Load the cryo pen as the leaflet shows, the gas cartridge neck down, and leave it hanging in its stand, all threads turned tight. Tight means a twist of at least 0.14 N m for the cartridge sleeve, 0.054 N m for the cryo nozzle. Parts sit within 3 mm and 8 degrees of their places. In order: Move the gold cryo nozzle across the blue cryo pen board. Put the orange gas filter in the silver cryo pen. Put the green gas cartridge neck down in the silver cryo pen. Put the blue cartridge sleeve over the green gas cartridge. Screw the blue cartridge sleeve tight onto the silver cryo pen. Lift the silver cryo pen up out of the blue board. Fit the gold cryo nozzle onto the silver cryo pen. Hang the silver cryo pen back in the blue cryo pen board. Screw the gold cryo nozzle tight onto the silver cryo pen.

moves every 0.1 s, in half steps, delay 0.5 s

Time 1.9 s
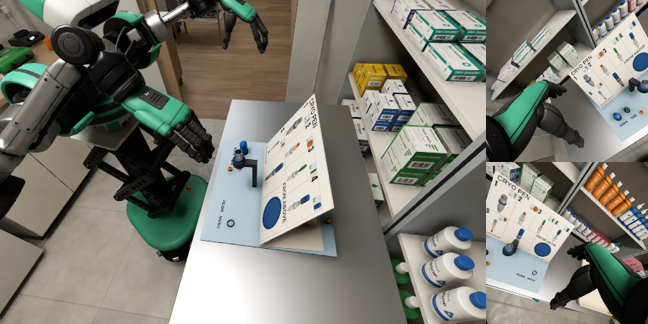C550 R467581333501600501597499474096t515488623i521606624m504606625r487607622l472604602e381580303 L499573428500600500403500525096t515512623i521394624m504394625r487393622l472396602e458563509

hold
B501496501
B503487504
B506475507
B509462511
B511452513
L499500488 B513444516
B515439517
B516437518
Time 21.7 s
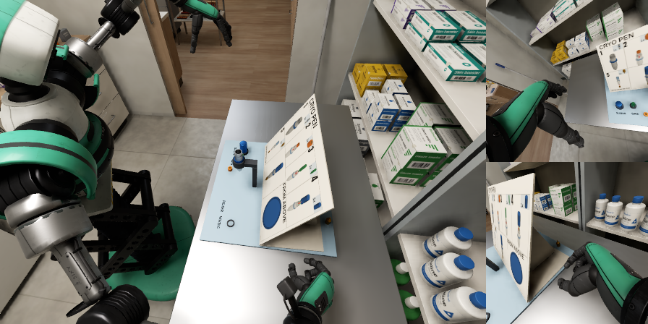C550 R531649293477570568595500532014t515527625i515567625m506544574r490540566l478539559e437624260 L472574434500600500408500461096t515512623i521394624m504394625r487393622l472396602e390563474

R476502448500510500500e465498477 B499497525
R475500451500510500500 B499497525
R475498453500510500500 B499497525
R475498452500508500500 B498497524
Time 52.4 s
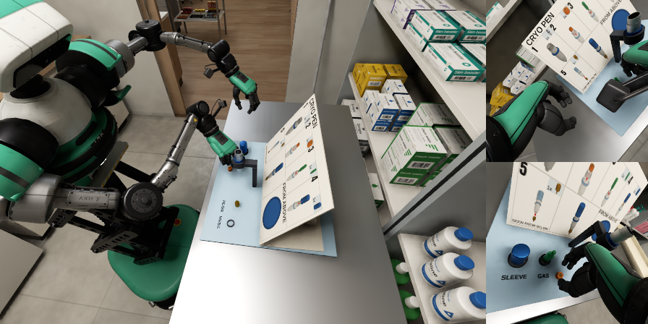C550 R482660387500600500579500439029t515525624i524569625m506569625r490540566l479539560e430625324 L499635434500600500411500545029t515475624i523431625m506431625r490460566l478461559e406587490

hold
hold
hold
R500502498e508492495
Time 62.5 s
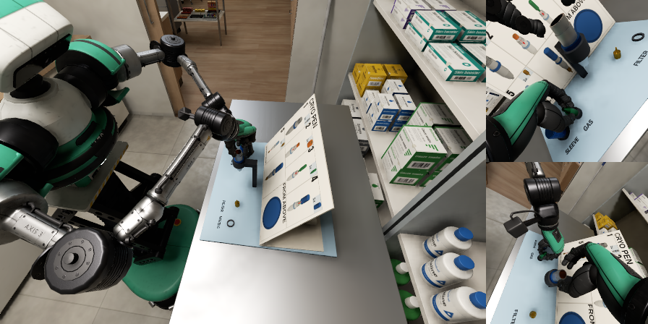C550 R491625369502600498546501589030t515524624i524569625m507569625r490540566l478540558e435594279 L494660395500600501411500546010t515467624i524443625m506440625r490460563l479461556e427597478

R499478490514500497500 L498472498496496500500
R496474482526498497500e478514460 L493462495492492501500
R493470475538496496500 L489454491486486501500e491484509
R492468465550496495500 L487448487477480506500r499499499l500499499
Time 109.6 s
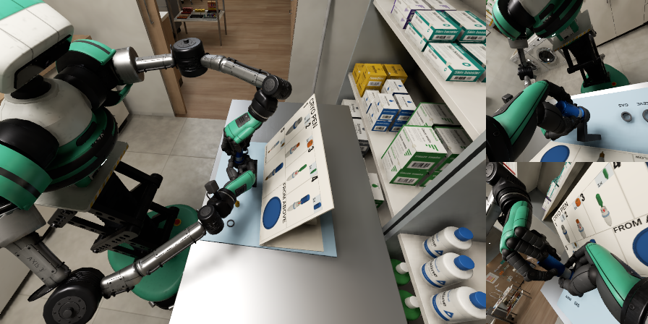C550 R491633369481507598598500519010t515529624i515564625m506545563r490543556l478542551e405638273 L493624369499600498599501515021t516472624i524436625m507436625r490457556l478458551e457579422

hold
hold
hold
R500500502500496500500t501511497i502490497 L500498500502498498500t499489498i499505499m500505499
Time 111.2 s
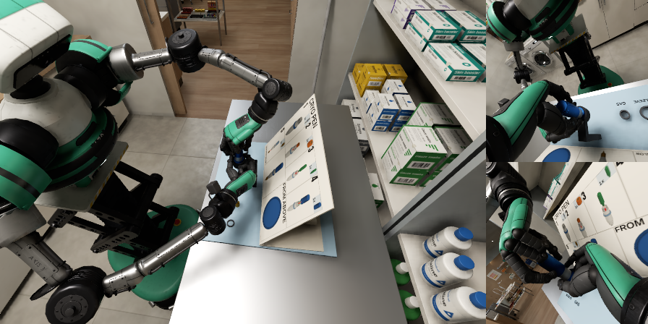C550 R491633369478507597598500522019t515523625i515570626m506543565r490542559l478540553e405638274 L493624369500600500590500543035t516478625i524428625m507429625r490458558l478459553e455575430

Rm500500502 L498500500500392498500r500500502
Rr500500502l500500502 L498498500500402498500r500500502l501500501e455436533
Rr500499501 L498498500498412500500r500501501
L498500500498418500500r500501501e466414483
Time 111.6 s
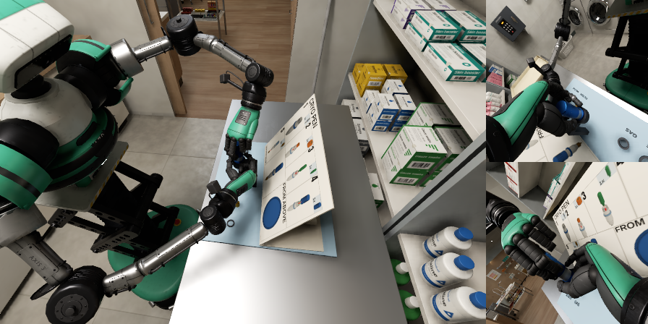C550 R491633369478507597598500522020t515522624i515571626m506543572r490541564l478540556e405638274 L493624369500600501530499595038t515480625i524427625m507428626r490459563l478460557e448570452

L498500498500420500500l500501501
Rl501499501 L498498500502422500500
L498500502502422500500e485442449
L500500500502416500500e506484465
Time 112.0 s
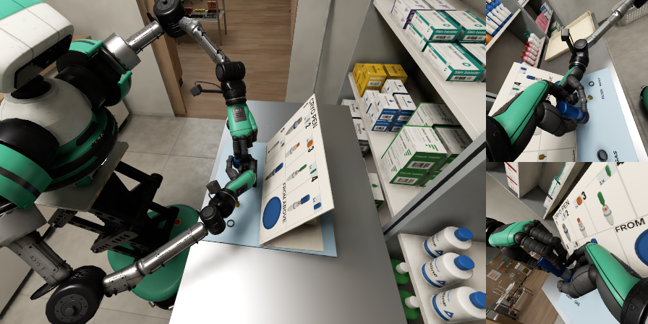C550 R491633369478507597598500522020t515522624i515571626m507543574r490541566l478540559e405638274 L493624369500600500459500591037t515480625i524427625m507428626r490459565l479460558e439558460

L502500500500408500500e529516471
L504500500500400500500e542528461
L504498500500390500500
L500500498502386500500
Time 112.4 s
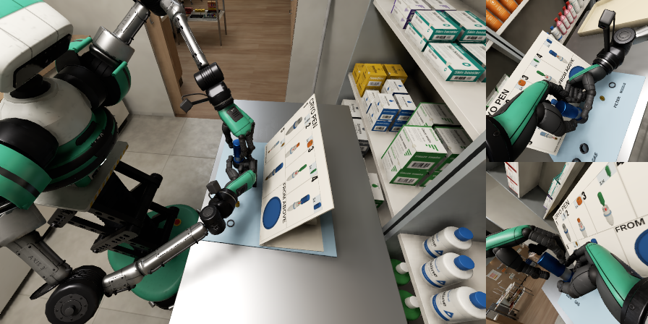C550 R491633369478507597598500522020t515522624i515571626m507543574r490540566l479539560e405638274 L493624369500600501417500555037t515480625i524427625m507428626r490460566l478461559e433541450

L500500498502384500500
L500500498502384500500
L498500498502386502500e531536414
L498500498500386502500
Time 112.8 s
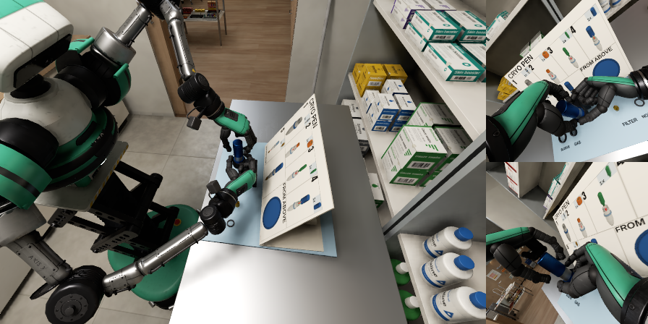C550 R491633369478507597598500522020t515522624i515571626m507543574r490540566l479539560e405638274 L493624370500600499401500487037t515480625i524427625m507428626r490460566l478461559e440544441

L498502500500386502500
L498500500500400502500
L498500498500422502500e510528457
L498500500500448502500
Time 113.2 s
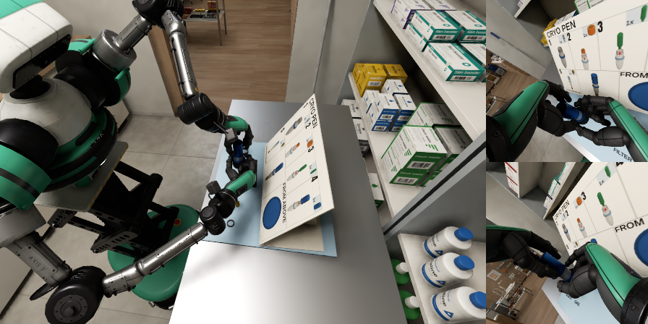C550 R491633369478507597598500522020t515522624i515571626m507543574r490540566l479539560e405638274 L493624369501600500442500418037t515480625i524427625m507428626r490460566l478461559e446547422

L498500500500472500500
L500500502500488500500
hold
hold
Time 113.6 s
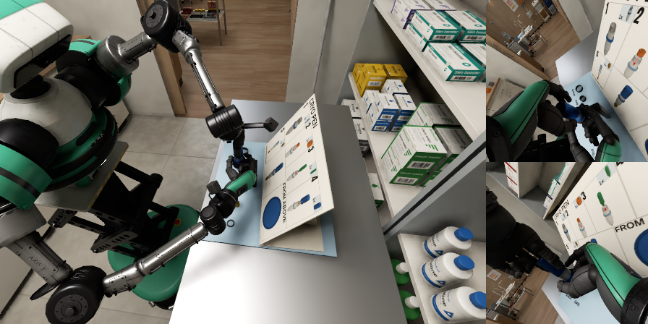C550 R491633369478507597598500522020t515522624i515571626m507543574r490540566l479539560e405638274 L493624369500600500510500401037t515480625i524427625m507428626r490460566l478461559e449555410

hold
hold
R500500498t500502500i500497500 Lt500497500i500501500m500502500
Rt500506500i500494500 L500498500t500494500i500505500m500506500
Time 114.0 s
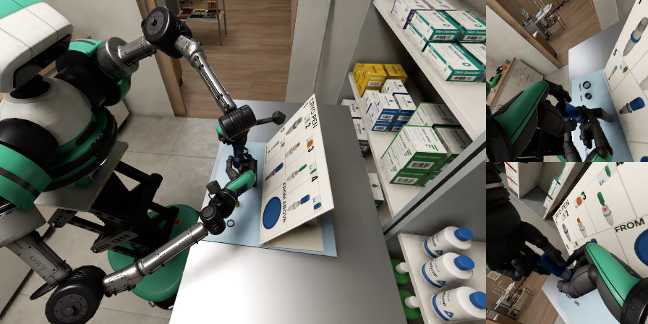C550 R491633369478507597598500522020t515522624i515571626m507543574r490540566l479539560e405638274 L493624369500600500524500403037t515480625i524427625m507428626r490460566l478461559e450556409

Ri500493500 Lt500494500
Rt500505500i500493500 Lt500494500i500505500m500506500
Rt500505500i500493500 Lt500494500i500505500m500506500
Rt501505499i501493498 Lt500499500i500505500m500501500
Rt502517495i503482494m500500498r500501498l500501498 Lt500500499i500505500
Rt503528489i505472487m500500497r500500497l501500497 Li500503500
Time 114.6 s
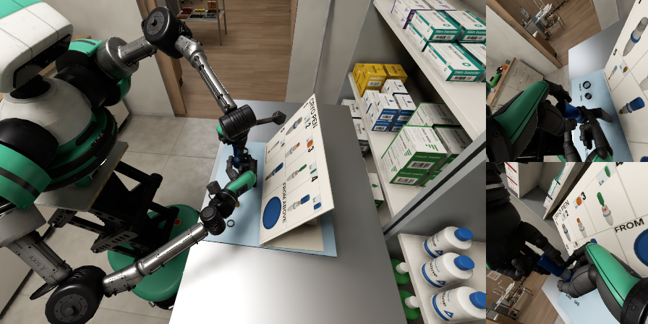C550 R491633369478507597598500522015t515526625i515568626m507543574r490540566l479539560e405638274 L493624369500600500523500403031t515476625i524429625m507431626r490460566l478461559e450556409

Rt503531487i505470486 Lt501484496i499504498m499508497r500500499l501500499
Rt503531487i505469485m500500497r500500497l501500497 Lt502475493i499508497m499512496r500500497l501500497
Ri504469486m500500497r500500497 Lt502473492i499509497m499513495
Rm500500497l500500498 Lt502476492r500500497
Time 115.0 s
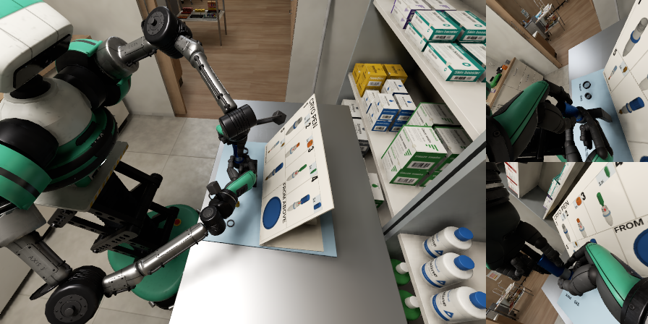C550 R491633368478507597598500522011t515528625i515564626m507543574r490540566l479539560e405638274 L493624369500600500523500403025t515474625i524435626m507434626r490460566l478461559e450556409

Rm500500497r500500497l500500498 Li498509497r500500497l501500498
R500500498 Ll501499498
Rm500500497r500500497l500501498 Lr500500497l501499498
Lr500500497l500500498
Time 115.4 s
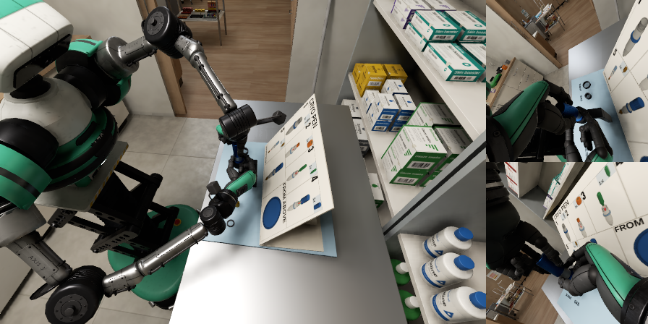C550 R491633369478507597598500522009t515529624i517563626m507544571r490540562l479539556e405638274 L493624369500600500523500403021t515471624i524436625m506434626r490460564l479461558e450556409

Rm500500497r499501498l500501498 L498500500500512500500e496490500
L498502500500534500500r500499497l500500498
L498504500500564500500t501474491i498511497m500515494
Rm500501498r500502499l500501499 L498506502500594500500t501471489i498512496m500516493e487464546
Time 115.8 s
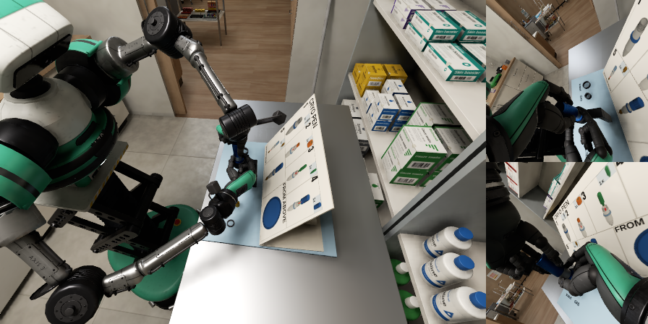C550 R491633369478507597598500522009t515530624i516563626m507544567r491540559l479539554e405638274 L493624369500600500523500403020t515471624i524437625m506434626r490460561l479460555e450556409

L498506502500612500500t500469487i498514495m500517493r499499499l500499499e489470566
L496506502500616500500t500468487
L498506502500618500500m499516493r499499499
L498506502500618502500r500498499l500499499
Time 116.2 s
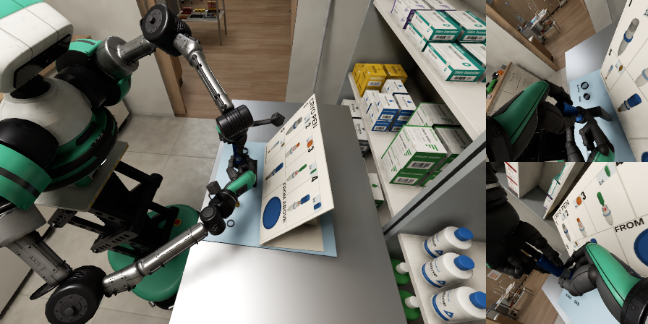C550 R491633369478507597598500522009t515530624i516563626m507544564r490540557l479541552e405638274 L493624369500600500507500400020t517471624i524437625m506435626r491460558l479460553e449553411

L496506502500618502500
L496506502498618500500e476518611
L498506502498616500500
L498504502498612500500e475536589
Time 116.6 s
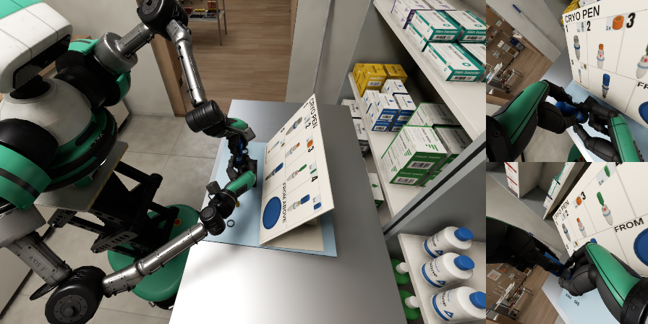C550 R491633369478507597598500522009t515530624i516563626m507545562r490542556l478542551e405639274 L493624369500600500435500424020t517471624i524437625m506435625r490459557l479459552e446548427

L498504502498606500500t498469487
L500504502498596498500
L502504502498586498500
L502504500498584500500e507568531
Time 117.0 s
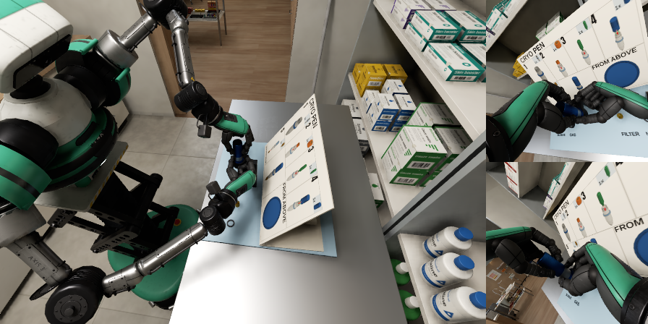C550 R491633369478507597598500522009t515530624i516563626m507545562r490542556l478542551e405638274 L493624369500600500400500499019t517471624i524437625m505435625r490457556l478458551e441551449

L504502502498586500500
L504504502498588500500
L504504502498594500500
L504504500500600500500
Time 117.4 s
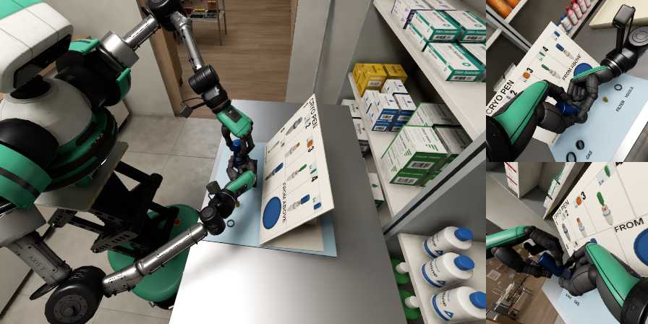C550 R491633369478507597598500522009t515530624i516563626m507545562r490542556l478542551e405638273 L493625369500600501425500566019t516470624i524438625m505435625r490457556l478458551e439560461

L504504500498608500500
L504504498498614500500e547528415
L504504498498618502500
L502504496500618500500e542506381
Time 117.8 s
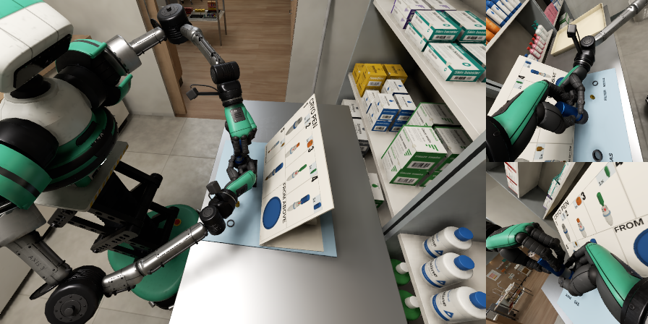C550 R491633369478507597598500522009t515530624i516564626m507545562r490542556l478542551e405638274 L493625369500600501477499597019t515471624i524438625m505435625r490457556l478458551e443573461

L502504496500606500500t496470488m501517493
L500502496500584500500
L500504498502558502500t491470487m501515493
L500504500502536502500t488470487m500514494
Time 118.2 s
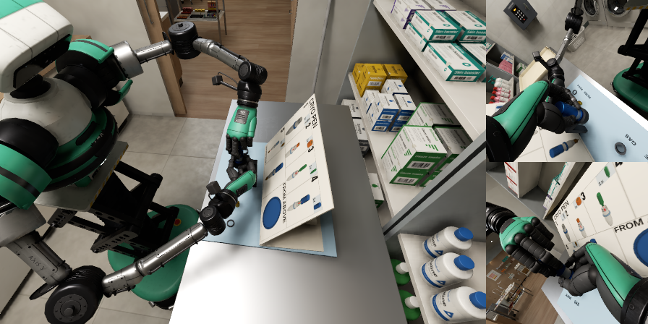C550 R491633369478507597598500522009t515530624i516564626m507545562r490542556l478542551e405638273 L493625370501600500553500585019t517470624i524437625m505435625r490457556l478458551e452579445

L500502500502518500500
hold
L498502500500504500500t488470487i498517494
hold
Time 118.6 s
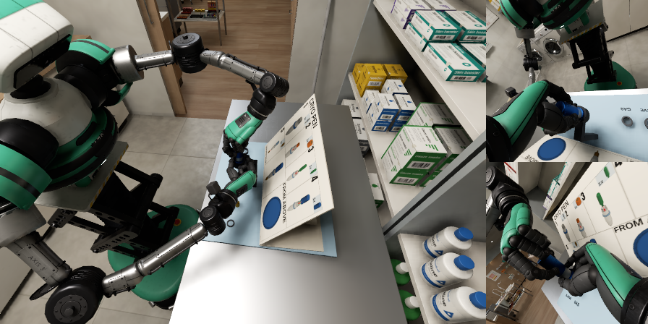C550 R491633368479507597598500521010t515529624i516563626m507545562r490542556l478542551e405639273 L493625369500600499594500533019t523470624i524436625m505437625r490457556l478458551e456579427

hold
Rt503529489i505470487r500501499
R498500500500500500500t502515496i502485495
R496500504500502500500t500499500i500501500r500499500
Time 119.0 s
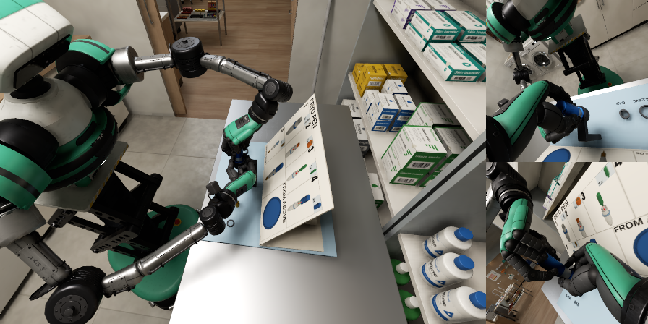C550 R491633369479507598598500521010t515529624i516563626m507545562r490542556l478542551e405639273 L493625369500600500597500523019t520470624i524435625m505437625r490457556l478458551e457580425

Rt500499500i500502500r500499500 L500500498t497471488i497515495m501516493
Rt500499499i500503500 L500498498
R502498496500498500500t500498500i500502500 Lt504472490m500518492
R503498488500496500500t500497500i500502500 Lt507472490i497512496
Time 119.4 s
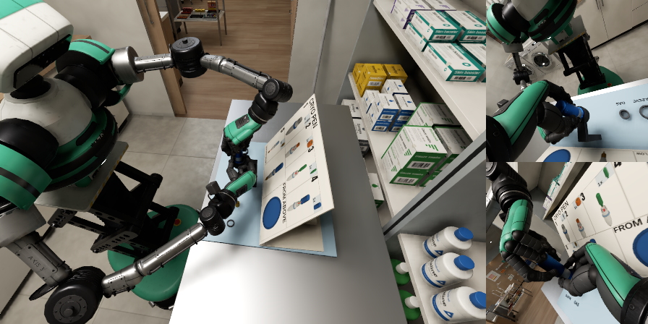C550 R492633368479507598598500521009t515529624i516562625m507545562r490543556l478542551e405638273 L493625369500600500597500523019t513470624i525436625m505436626r490457556l478458551e457580425

R506498477t500493500i500508500m500499505r500500503l500499501 Lt510472490
R507498469m500498507r500499503l500498505 L502498498
R506494461498500496500m500499509r500499507l500499504 Lt511471490
R504490459495500490500l501498504 Lt512470489
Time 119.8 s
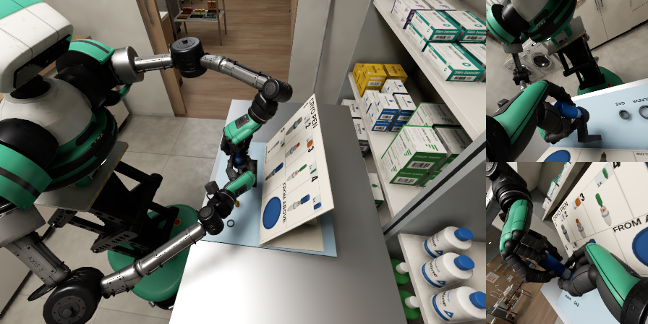C550 R491634369480507598598500520014t515527624i515566626m507545562r490542556l478542551e405638273 L493625370499600500598501522018t504469623i524438624m507434626r490457556l478458551e457580424

R500484466492498483500m499501505l501499505
R497478472490498479500r500500502
R494474477487496473500r500500502e498486480 Lt511470489i497514495
R490474479485494471500m500500501r500500502
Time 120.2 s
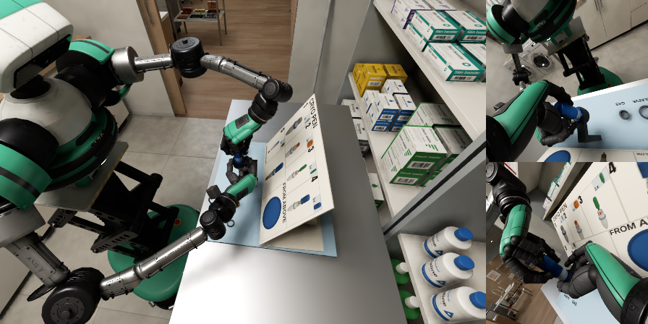C550 R492633363479507597598500521023t515520624i515573626m507543568r490541559l478540554e404638272 L493625369499600500598501522018t505470623i524439624m507434626r490457556l478458551e457580424

R490474483487494473500
R492476485490494477500r500500501 Lt509468488m498516493
R493482491492496483500
R495490494495496490500
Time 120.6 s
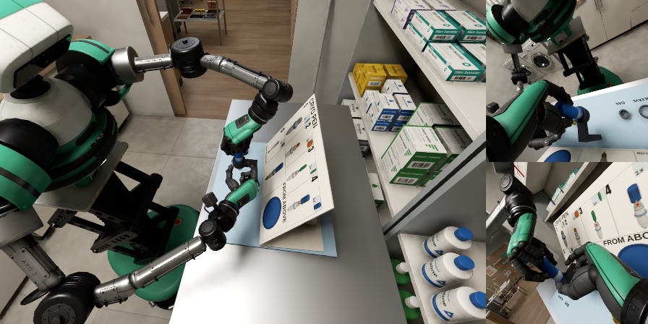C550 R492630356479516596597489523025t515519624i516574626m506544574r490541564l479539559e403636268 L493625369500600500598500522019t509470624i524438625m507435626r490457556l478458551e457580424

R498496498497498494500 Li496516494
hold
R500500500
hold
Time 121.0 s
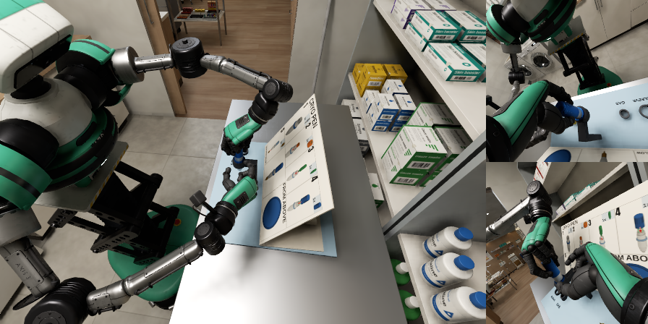C550 R490625353479528594592473528025t515519624i516574626m506543574r490541565l479539559e403634266 L493625369500600500598500522020t514471624i525437625m506436625r490457556l478458551e457580424

Lt503469487m501515493
hold
Rt500497501i500504501m500500504
Rt500488502i501511501m499504521
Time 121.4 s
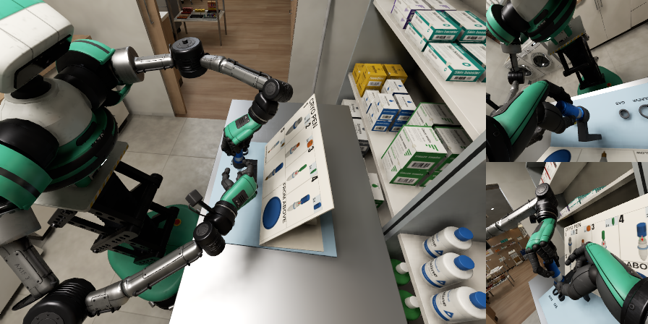C550 R490625352479531593591470530025t515519624i516574626m506543574r490541566l479539559e403634266 L493625369500600500598500522020t516471625i523435625m505436625r490457556l478458551e457580424

Rt500478501i504524500m498525543
Rt500475499i505523499m498548545
Rt500480497i506519497m500558529
Ri505509498m502536510
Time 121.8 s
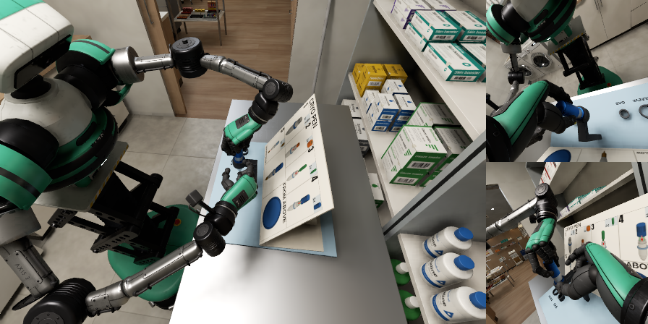C550 R490625352479531593591470530025t515519624i516575626m506543574r490541566l479539559e403634266 L493625369500600500598500522020t516471625i523435625m506436625r490457556l478458551e457580424

Ri503504499m502521501
Lt502469488m499514494
Rt500499500
hold
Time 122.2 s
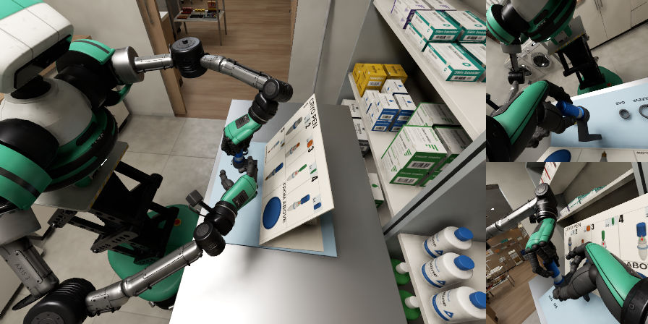C550 R490625352479531593591470530077t515495625i520600626m504575622r490541566l479539559e403634266 L493625369500600500598500522020t516471625i523435625m506436625r490457556l478458551e457580424

Rm500500499
hold
R498500500496500500500t500510501i500494501m500495499 L498496500
R498504498492502497500t500512501i500489501m500489500 L500492500500498500500
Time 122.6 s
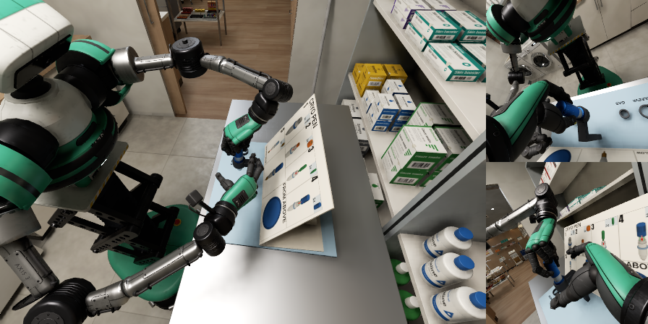C550 R490625352479531593591470530096t515488623i523605624m506606626r490541566l479539559e403634266 L493625369500600500598500522020t515471625i523435625m506436625r490457556l478458551e457580424

R500510498485502492500t500511501i500488501m500487501 L500482500500490500500
R500516498477502488500t500511500m500487500 L500470500500476500500e496484521
R498520500466504485500t500513500i500493499m500488500 L498460500500454500500e492476543
R496528498458504482500t500513500i500491500m500488500 L498452502500432500500e487474566
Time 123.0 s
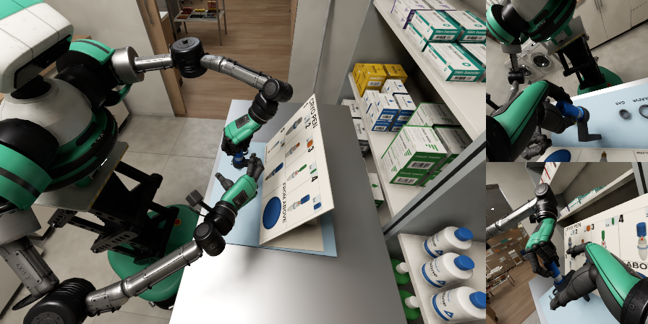C550 R490625352479531593591470530096t515488623i523605624m506606625r490541566l479539559e403634266 L493625369500600500598500522020t515471625i523435625m505436626r490457556l478458551e457580424

R496534500450502479500t500512500i500490499m500488500 L498448502500416500500
R496542500442500480500t500511500i500489500m500488500 L498446502500404500500
R496546500434498485500t500510500i500489500m500488500 L500448500498396500500e462470597
R496550502432498489500t500509500i500488500m500495500 L500448500496394500500
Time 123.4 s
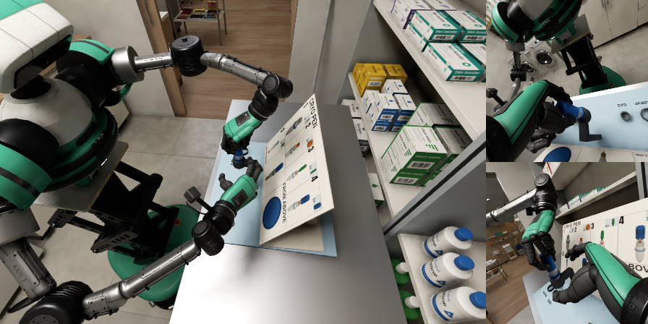C550 R490628351483544588589469533073t515503624i523592626m506591625r490541566l479539559e403630262 L493620369500600500594500534020t515471625i523435625m505436626r490457556l478458551e456577429

R498550502435500491500t500502500i500495500m500495500 L498450500492396503500
R498548502437500493500t500503500i500495500 L498452500485400506500e448474576
R498540502445500494500t500502499m500497499 L500458502477404510500e445478570
R500534502455500497500t501511497i500493498m500494498r500500498l500501498 L502464502469406515500e446478560
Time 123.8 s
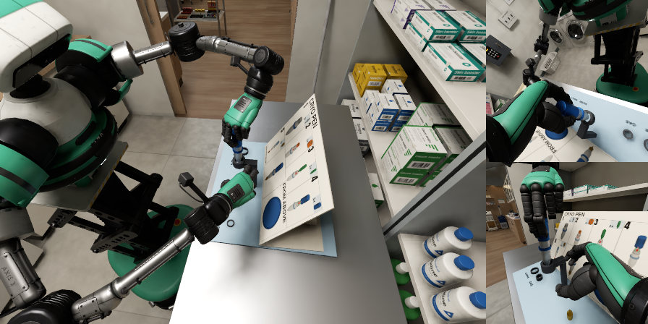C550 R490638350493576565585471543045t515518624i523579625m506576625r490541566l479539559e407621258 L493610369500600501556499583020t515471624i523435625m505436626r490457556l478458551e450571447

R500526500466502498500t500502500i500498500m500499500r499500500l500501500 L502466502466408522500
R500516500478502498500t501507499i500496499m500497499r500500499l500500499 L500466500465410528500t502470488i498518493
R498510500488500499500t500495502i500502501m500503501r500500502l500500501 L500470500466414536500
R500504500494500499500t500496501r500500501 L502470498464416542500e471470511
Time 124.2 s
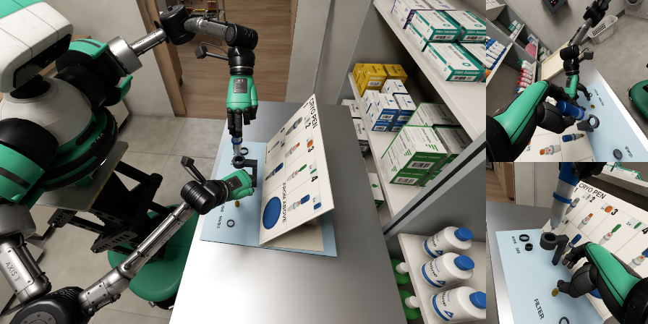C550 R490649348498597524584489553032t515523624i523571626m506570625r490541566l479539559e415617262 L493600369499600493486507599020t515471624i523435625m505436626r490457556l478458551e440566463

R500502500 L504470500465418548500e478466500
L502470500467420554500e487468493
L502470500468424560500e495468486
L502472500469428564500e500468480
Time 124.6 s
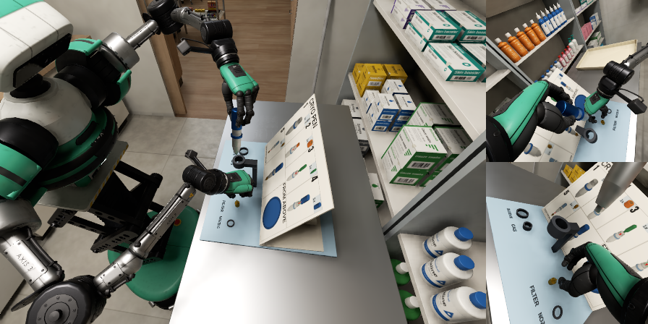C550 R490655348500600502585499553021t515530623i523566625m506566624r490541565l479539559e419616266 L494593368495594467426519565020t514471624i524436625m505436626r490457556l478458551e431561471

L504474500471434569500t506470488m500516493
L504472500472438573500
L504472498472444577500
L504472498470450582500e519492474
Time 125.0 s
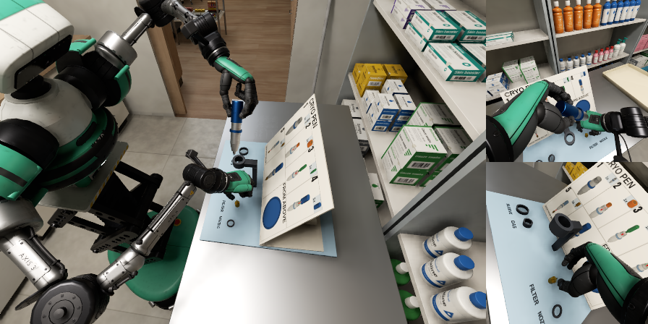C550 R490655347500600500585500553028t515525624i523568625m506569625r490540566l478539559e419617266 L494587367492580440401497510020t512471624i524436625m506436626r490457556l478458551e427555470

L504474498471456586500e523496471
L502472498471462588500e527504473
L502472496473470589500e535520472
L502472496471476592500e546548477
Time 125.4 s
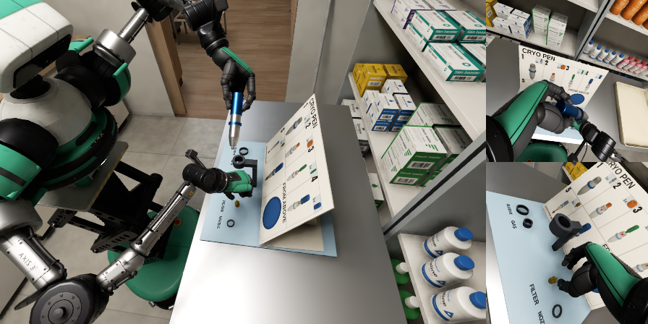C550 R490655347500600500584500553028t515525624i523568625m506569625r490540566l478539559e419617266 L494580366489559420420447471020t513471624i524436625m506436626r490457556l478458551e429551465

L504476496473482587500t506469488i496518493m500515493e554568476
L504478498476488579500e550568475
L502484498480494562500e538560478
L498490498486498542500e525544485
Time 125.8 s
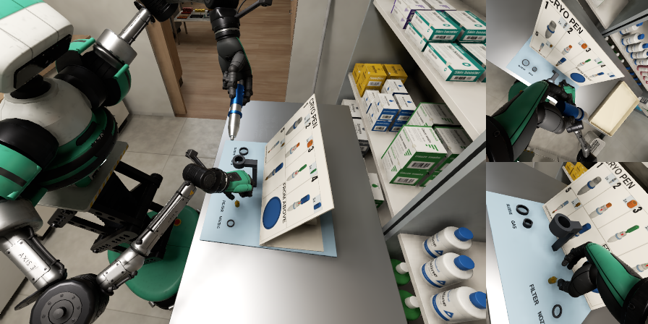C550 R490655347500600500584500553028t515525624i523568625m506569625r490540566l478539559e419617266 L495574365488533406478407471020t513471624i524436625m506436626r490457556l478458551e435551459

L498492498492500523500e515532490
L498494498495500509500e510518495
L500500500498500502500
L500498500
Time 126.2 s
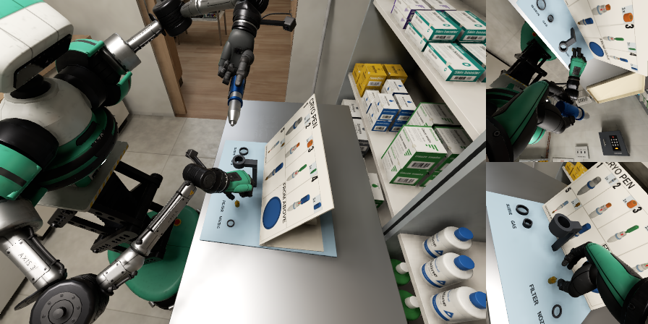C550 R490655347500600500585500553028t515525624i523568625m506569625r490540566l478539559e419617266 L496568364487507401539409488020t514471624i523436625m506436625r490457556l478458551e445565455

hold
hold
hold
hold
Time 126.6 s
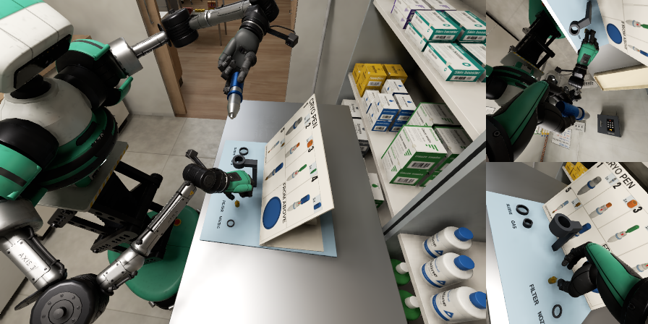C550 R490655347500600500584500554028t515525624i523568625m506569625r490540566l478539559e419617266 L495566364487500401552415493020t514471625i523436625m506436625r490457556l478458551e447569453

hold
hold
L498500500
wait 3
R498502498
R496506498498500502500
R494510497
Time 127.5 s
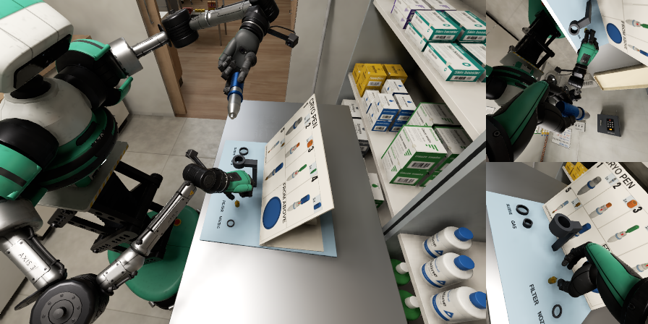C550 R490655347500600500584500553028t515525624i523568625m506569625r490540566l478539559e419617266 L495567364487500401552415493020t514471625i523436625m506436625r490457556l478458551e447569453

R493514495
R493522495498500502500
R493526495
R496530496
R498532498
R498530498
